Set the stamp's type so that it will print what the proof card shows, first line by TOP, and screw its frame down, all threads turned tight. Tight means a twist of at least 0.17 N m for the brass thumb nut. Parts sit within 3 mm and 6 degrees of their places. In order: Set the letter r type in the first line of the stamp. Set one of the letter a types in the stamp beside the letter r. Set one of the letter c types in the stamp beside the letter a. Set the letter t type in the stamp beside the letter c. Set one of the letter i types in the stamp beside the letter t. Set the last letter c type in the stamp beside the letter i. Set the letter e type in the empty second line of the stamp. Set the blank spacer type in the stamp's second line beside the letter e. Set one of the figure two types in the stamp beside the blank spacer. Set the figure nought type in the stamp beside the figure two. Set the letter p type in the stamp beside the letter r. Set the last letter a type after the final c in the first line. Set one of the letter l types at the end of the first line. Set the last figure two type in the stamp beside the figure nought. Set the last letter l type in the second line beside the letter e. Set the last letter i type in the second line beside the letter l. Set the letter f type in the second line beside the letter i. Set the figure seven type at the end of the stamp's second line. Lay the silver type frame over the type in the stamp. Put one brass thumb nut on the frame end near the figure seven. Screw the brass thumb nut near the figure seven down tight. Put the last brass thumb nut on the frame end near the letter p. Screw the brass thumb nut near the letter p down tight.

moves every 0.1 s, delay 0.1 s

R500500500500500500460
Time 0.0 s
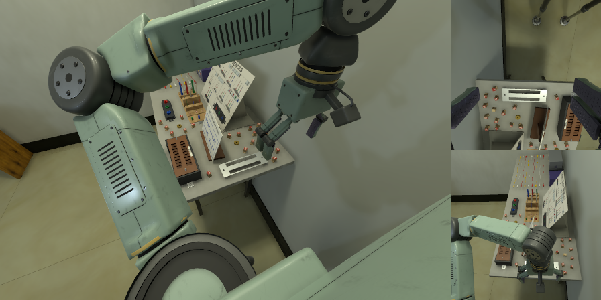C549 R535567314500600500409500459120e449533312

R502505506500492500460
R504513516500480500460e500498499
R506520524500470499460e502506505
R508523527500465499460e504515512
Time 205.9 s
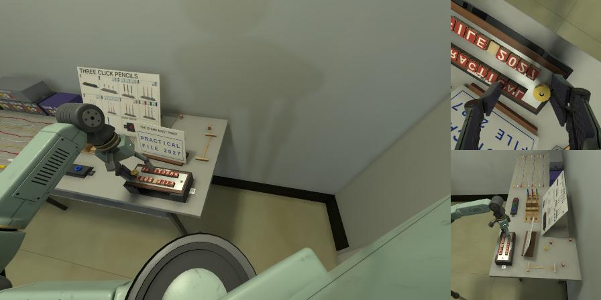C549 R421621334515599505407515467071e403581243

R493500514
R494500502
R501500482
R509500468
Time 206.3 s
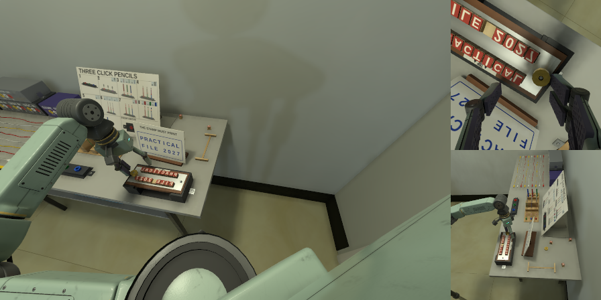C549 R419621338515599505407516468070e402580247

R513500475
R511500494
R504501511
R498500520
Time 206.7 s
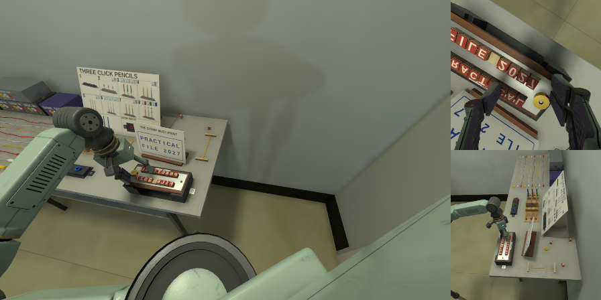C549 R422621330514599506407515467071e403581239

R496500524
R495500523
R493500515
R494500502
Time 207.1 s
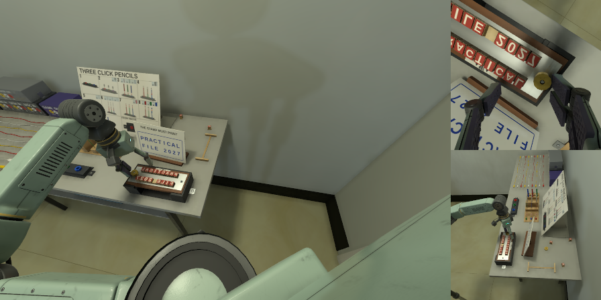C549 R420621338515599505407515467071e402580247

R501500482
R509500468
R513500476
R511500494
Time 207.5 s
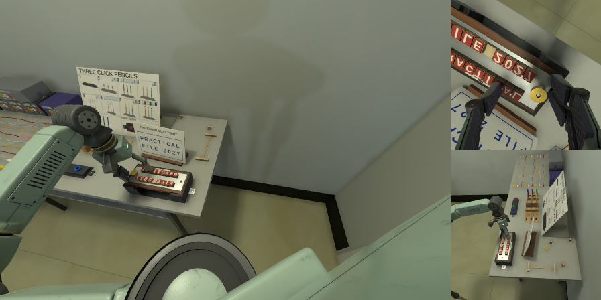C549 R421621330515599506407516468070e403581241

R503500511
R498500520
R496500524
R495500523
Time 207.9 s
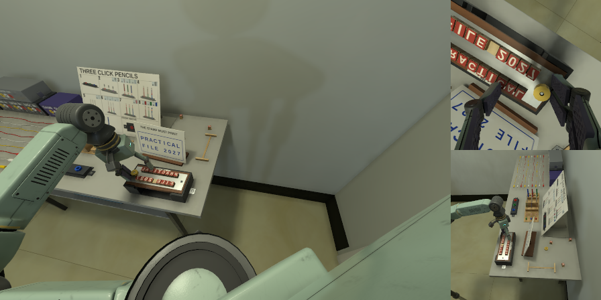C549 R421621334514599505407515467071e403580242

R493500515
R494500502
R501500482
R509500468
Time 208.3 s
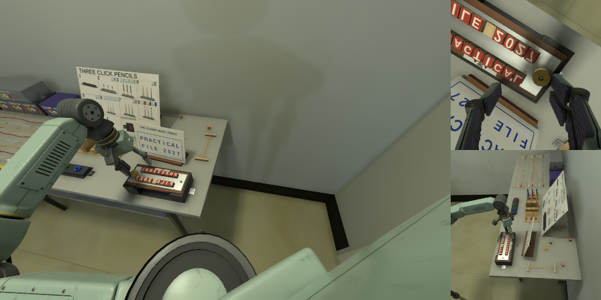C549 R419621337515599505407516468070e402580247

R512500477
R511500495
R504500511
R498500519
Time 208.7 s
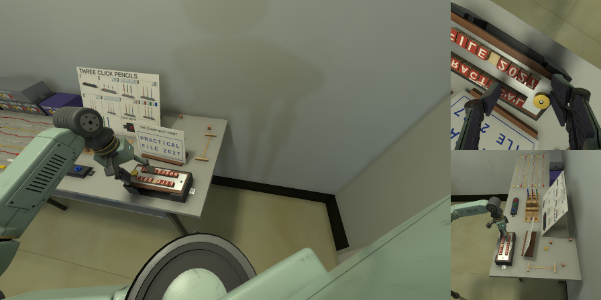C549 R422621330514599506407515467071e403581239

R496500524
R495500523
R493500515
R494500503
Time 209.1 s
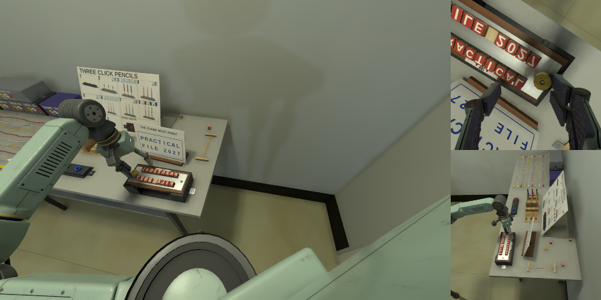C549 R420621338514599505407515467071e403580246

R501500482
R508500467
R508500475
R504500490
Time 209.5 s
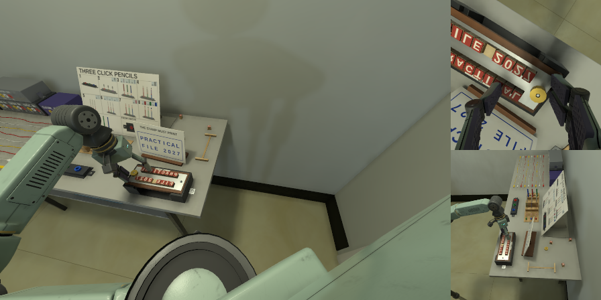C549 R421621330515599506407516468070e403581240

hold
hold
R504500502
R507500505
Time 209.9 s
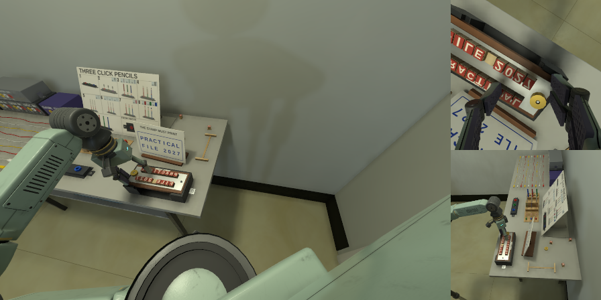C549 R421621329515599506407516468070e403581238

R503500512
R498500519
R496500524
R495500523
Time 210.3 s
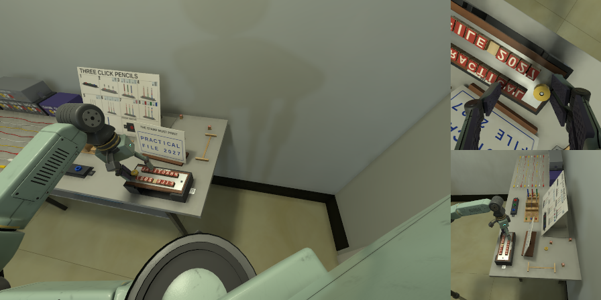C549 R421621334515599505407515467071e403580242

R494500514
R494500501
R501500482
R508500468e501508469
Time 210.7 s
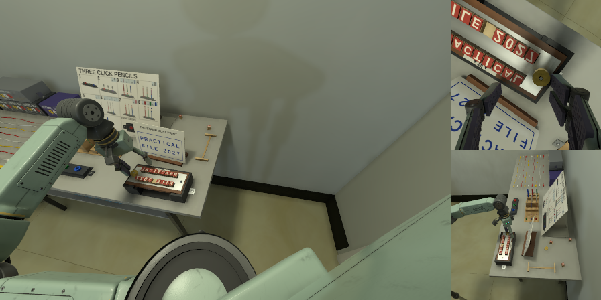C549 R418621337515599505407516468070e402579247

R508500475
R504500489
hold
hold
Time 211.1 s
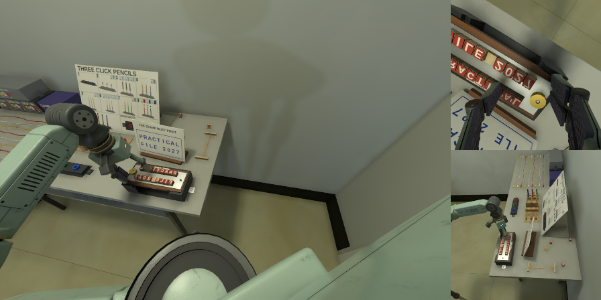C549 R421619329515599506407516468070e403579238

R504500502
R508500506499500499500
R503500513
R498500520
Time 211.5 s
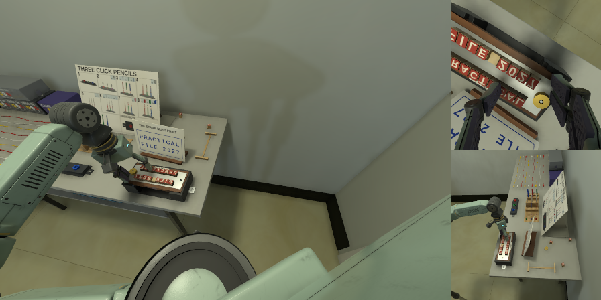C549 R422619330515599505407516467071e403579239

R496500524
R496500523
R494500515501501500500
R495500502
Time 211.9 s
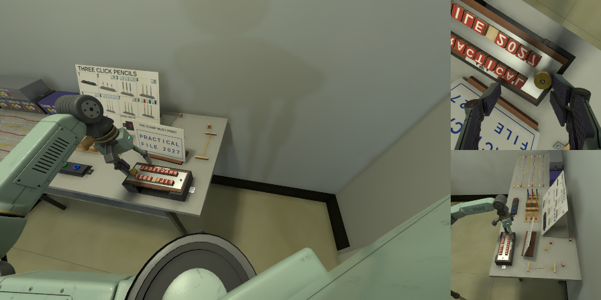C549 R420619338515599504407516467071e403578247

R501500482
R509500467
R512499476
R511500494
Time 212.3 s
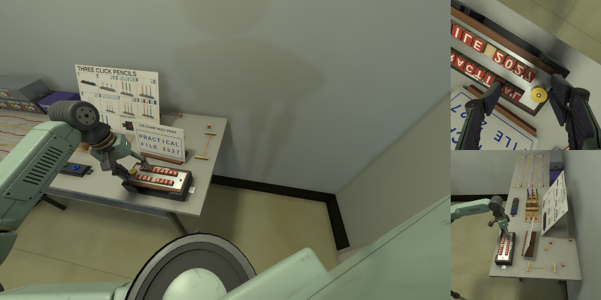C549 R421619330515599505407516468070e403579241

R504501511
R498501520
R496500525
R496500523
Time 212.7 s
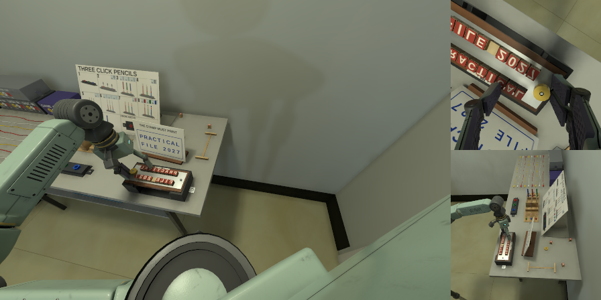C549 R421619334515599504407515467071e403578243

R494500515
R494500502
R501500483
R509500468
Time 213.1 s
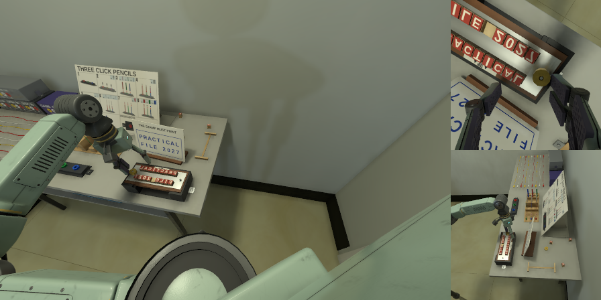C549 R419619337515599504407516468070e402578248

R512499476
R511499494
R504501511
R498501520
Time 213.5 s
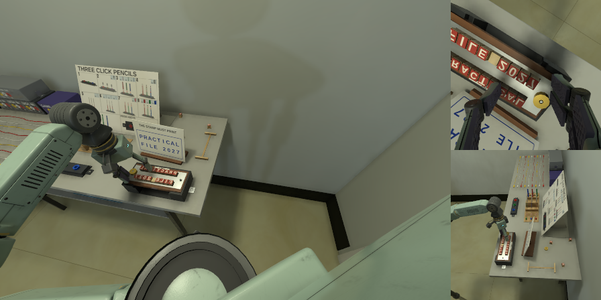C549 R422619330514599505407515467071e403579239

R496500525
R495500524
R494500515
R495500502
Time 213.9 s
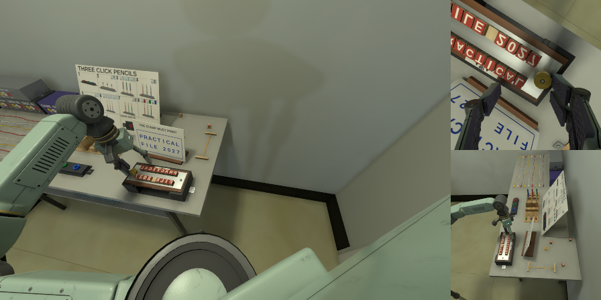C549 R420619338515599504407515467071e403577247

R501500483
R508500468
R512500475
R511500494
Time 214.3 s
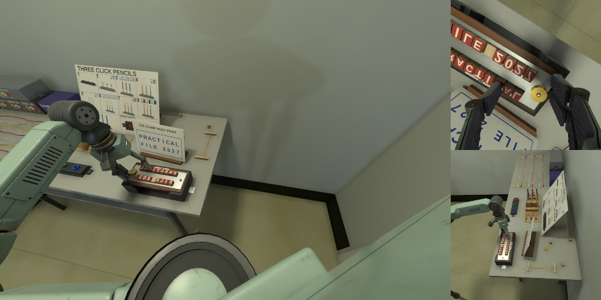C549 R421619330515599505407516468070e403578241

R504500512
R498500520
R496500524
R496500524
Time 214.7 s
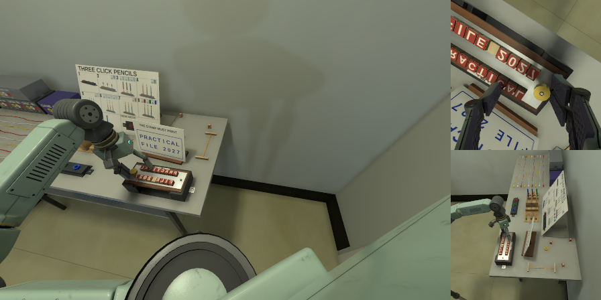C549 R421619334515599504407515467071e403578243

R494500515
R494500502
R501500482
R508500468
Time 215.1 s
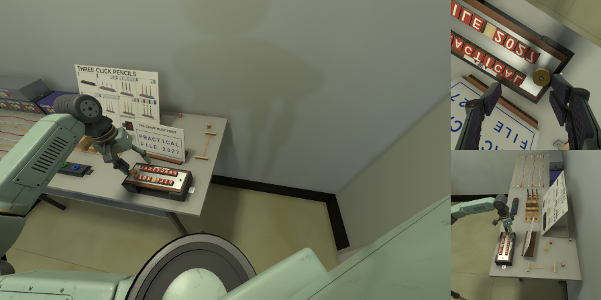C549 R419619337515599505407516468070e402577247

R508500475
R503500491
hold
hold
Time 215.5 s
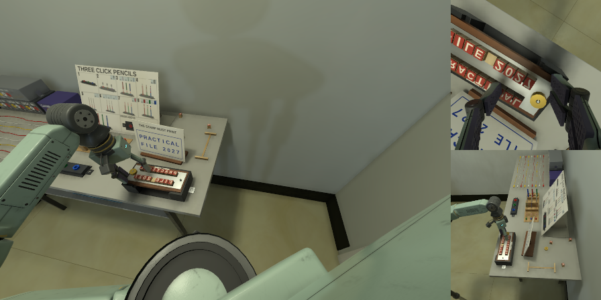C549 R421619329515599505407516468070e403579238

R505499502
R508500505
R504500512
R498500519
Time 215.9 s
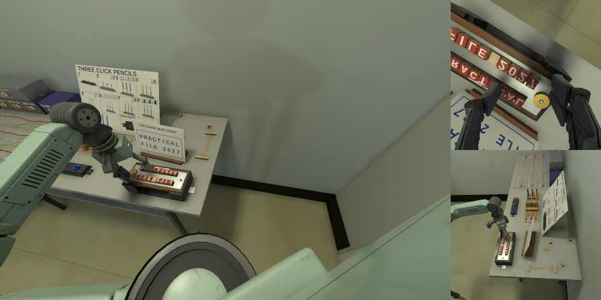C549 R422619330515599505407515467071e403578240

R496500524
R495500523
R494500514
R495500502
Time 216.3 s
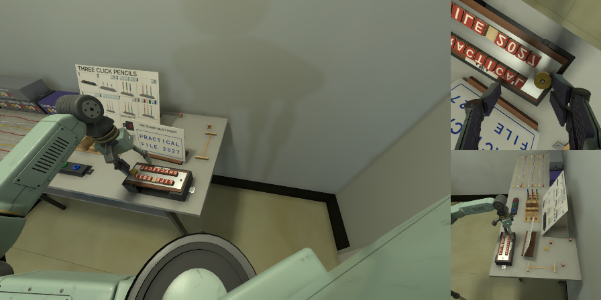C549 R420619338515599504407515467071e403577247

R501500483
R509500468
R512500475
R511500494
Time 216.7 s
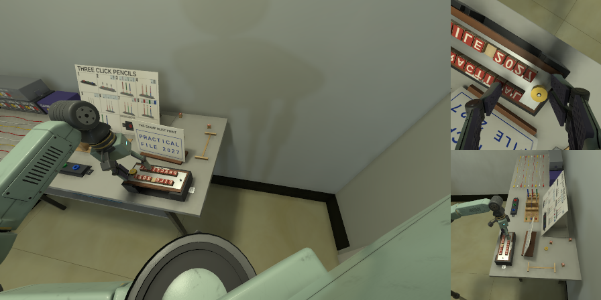C549 R421619330515599505407516468070e403578241

R504500511
R498500520
R496500524
R495500524
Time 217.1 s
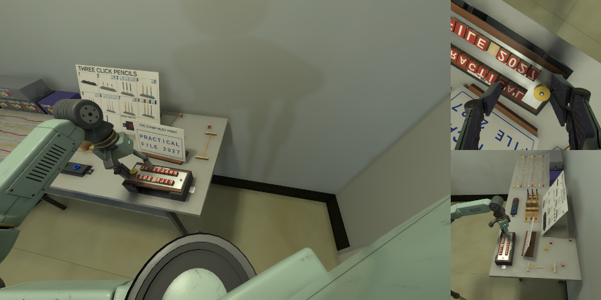C548 R421619334515599504407515467071e403578243

R494501515
R494501503
R501501483
R508500468
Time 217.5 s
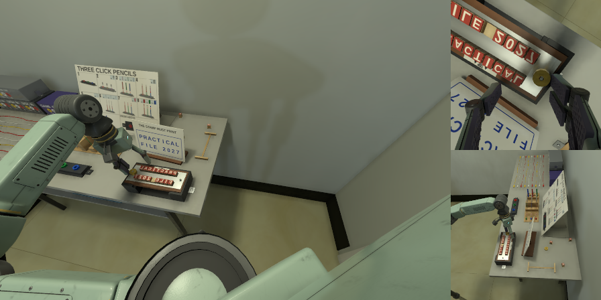C549 R419619337515599504407516467070e402577247

R508499475
hold
hold
hold
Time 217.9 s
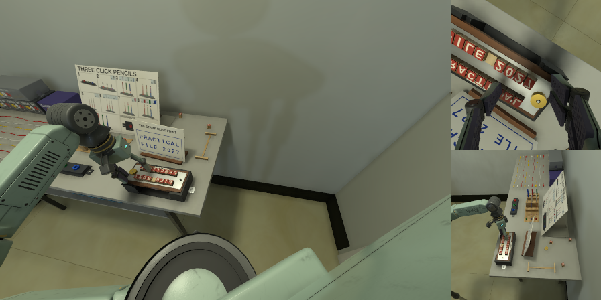C549 R421619329515599505407516468070e403578238

R498492500499495500500
R497486502497487501461
R494489504495476503500
R491497506494466505500
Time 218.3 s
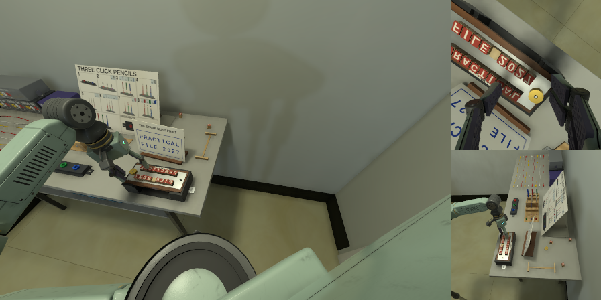C549 R420615330514599504412514455069e403576239

R489501506494462506500
R489501506495462506500
R490502505497464505500
R492504505498470505500
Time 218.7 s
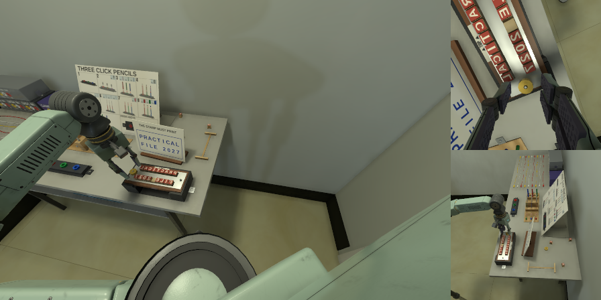C549 R416615332504600501447503415038e403568243

R495509503499482503500
R498512501
R500510499500499500500
hold
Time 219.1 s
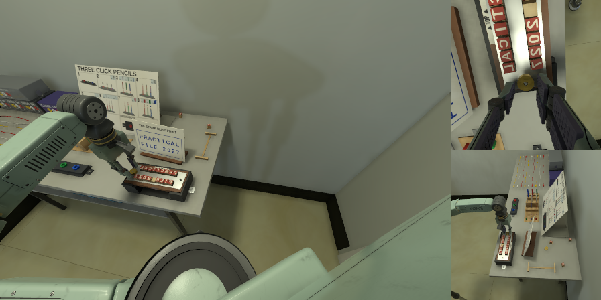C549 R414619333501600500467500405031e403567244

R500500500
hold
R500500500500500500469
R500500500
hold
